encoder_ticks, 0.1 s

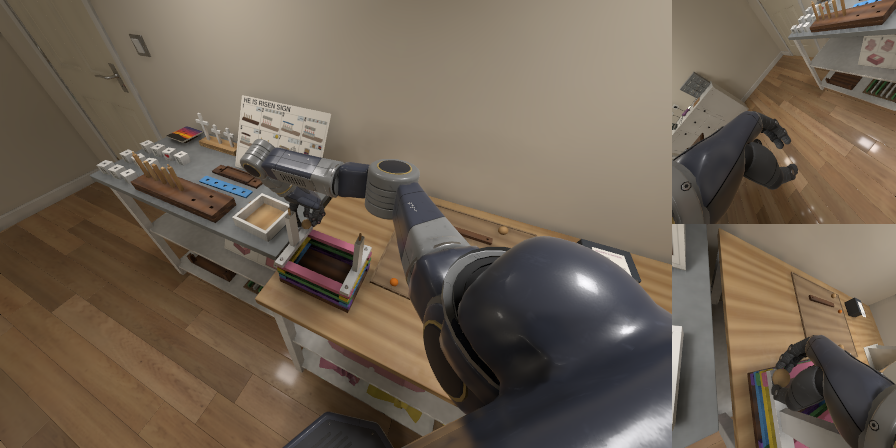R joints 22 81 -87 50 62 -110 125, 575 -262 122, -10 17 -98, -23 -96 -14, 24, tips 15 29 124, 24 66 126, 7 69 126, -10 43 56, -22 41 51. L joints 87 56 -49 118 58 -102 12, 386 410 251, 0 0 -100, -99 -17 0, 32, tips 15 -23 124, 23 -70 125, 7 -70 125, -10 -40 66, -22 -39 59. Torso joints 609. Base. Head -34 46. Camera 101 -45 651, 57 -39 -72, -56 -83 0
2301,2966,1063,2612,2757,797,3471,24,15,29,124,24,66,126,7,69,126,-10,43,56,-22,41,51,3040,2685,1491,3390,2708,889,2188,32,15,-23,124,23,-70,125,7,-70,125,-10,-40,66,-22,-39,59,609,0,0,2048,1657,2572

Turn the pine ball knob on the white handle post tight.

2347,2980,1018,2720,2738,858,3340,27,15,27,124,24,67,125,7,70,125,-10,44,55,-21,41,52,3039,2687,1493,3390,2710,887,2190,32,15,-23,124,23,-70,125,6,-71,125,-10,-40,66,-21,-39,58,608,0,0,2048,1657,2572
